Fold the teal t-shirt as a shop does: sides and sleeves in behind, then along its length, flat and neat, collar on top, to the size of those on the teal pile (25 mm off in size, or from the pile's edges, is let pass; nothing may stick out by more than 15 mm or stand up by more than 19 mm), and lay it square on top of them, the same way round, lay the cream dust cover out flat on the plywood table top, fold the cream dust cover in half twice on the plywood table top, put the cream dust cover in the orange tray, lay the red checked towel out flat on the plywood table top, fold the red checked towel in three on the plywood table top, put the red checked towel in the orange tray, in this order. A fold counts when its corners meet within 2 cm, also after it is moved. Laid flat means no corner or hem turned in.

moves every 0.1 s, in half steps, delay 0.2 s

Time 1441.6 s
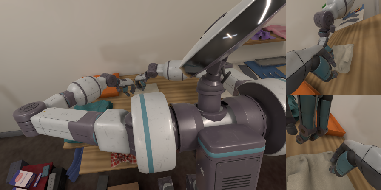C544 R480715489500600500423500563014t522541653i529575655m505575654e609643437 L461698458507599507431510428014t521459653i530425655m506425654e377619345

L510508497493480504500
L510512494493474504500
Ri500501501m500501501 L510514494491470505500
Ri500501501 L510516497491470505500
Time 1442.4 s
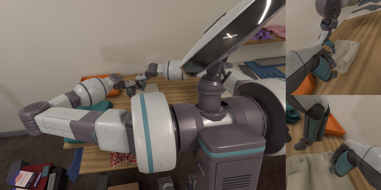C544 R480715489500600500423500564014t522541653i530575655m506576655e609643437 L464703456501600498461499408014t521459653i530425655m506425654e378622349

Rm499500500 L512520498491470505500
L514522497493470504500
Ri500502500 L511524496495472503500
L511526496497472502500
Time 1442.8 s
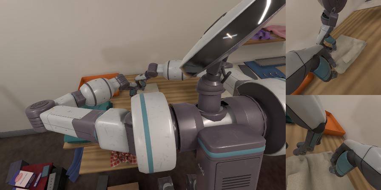C544 R480715489500600500423500564014t522541653i530575655m505575655e609643437 L467706455499600493482493402014t521459653i530425655m506425654e381626354

L510526497496474500500
L509524500496480500500
Rm501501500 L501522502498490501500
L500518500
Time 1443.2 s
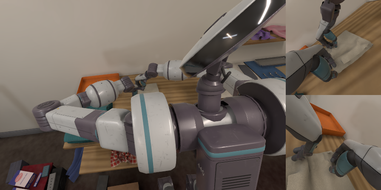C544 R480715489500600500423500563014t522541653i530575655m505575655e609643437 L469711454500599490500490401014t521459653i530425655m506425654e383631358

L499514498
hold
hold
L501500502
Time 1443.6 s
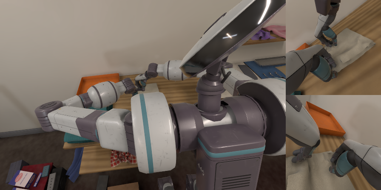C544 R480715489500600500423500563014t522541653i530575654m506576654e609643437 L469714454500599490501490401014t521459653i530425655m506425654e384632358

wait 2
Rm499500500 L498502501
L498504501
L500506500
Rm500500501 L500506500
L500506500
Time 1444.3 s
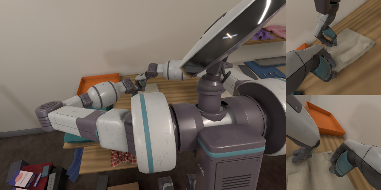C544 R480715489500600500423500563014t522541653i530575655m505575654e609643437 L469714454500599490501490401014t521459653i530425655m506425654e384632358

Li500499500
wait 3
Li500498501
hold
Rm500501500
hold
Ri501501501m501501500 L500506500
hold
Li500497501
R500508500i500501500
